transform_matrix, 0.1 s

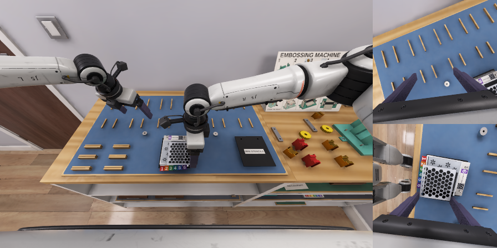R 379 -25 904, 0 0 -100, 100 1 0, 99. L 548 225 951, 33 -9 -94, -26 -97 0, 120. Base. Head 0 50. Camera 147 0 1353, 64 0 -77, 0 -100 0
right matrix: -0.006 1.000 0.000 0.379 1.000 0.006 0.001 -0.025 0.001 0.000 -1.000 0.904; gripper: 0.099
left matrix: 0.908 -0.256 0.331 0.548 -0.240 -0.967 -0.090 0.225 0.343 0.002 -0.939 0.951; gripper: 0.120
base: 0.000 0.000 0.000
head: -0.001 0.874

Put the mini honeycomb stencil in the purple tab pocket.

right matrix: -0.006 1.000 0.000 0.388 1.000 0.006 0.027 -0.032 0.027 0.001 -1.000 0.920; gripper: 0.096
left matrix: 0.908 -0.256 0.332 0.547 -0.240 -0.967 -0.089 0.225 0.344 0.001 -0.939 0.952
head: 0.002 0.873
